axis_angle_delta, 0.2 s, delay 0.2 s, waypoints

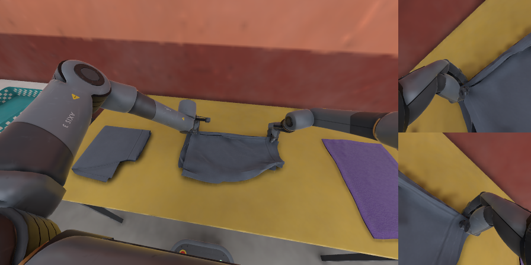R 662 -288 221, -18 -1 -98, 98 1 -18, 1, tips 17 40 122, 24 58 124, 6 58 124, -13 53 121. L 650 114 223, -19 0 -98, -98 0 19, 0, tips 18 -45 120, 25 -60 124, 6 -61 124, -13 -57 121. Base. Head 9 49. Camera 128 12 827, 65 10 -75, 15 -99 0

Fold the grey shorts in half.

right position: 0.2 0.0 -0.2; rotation: 0.56 0.83 -0.01 0.4; gripper: 0.0; thumb: 0.3 2.3 -1.1; index: -0.1 -1.7 -0.7; middle: 0.0 -0.8 -0.4; ring: 0.0 0.0 0.0
left position: 0.2 0.0 -0.1; rotation: 0.26 -0.57 0.78 0.3; thumb: 0.2 -1.7 -0.8; index: -0.1 1.5 -0.6; middle: 0.0 0.7 -0.3; ring: 0.0 0.0 0.0
base: 0.0 0.0 0.0
head: 1.0 -0.6
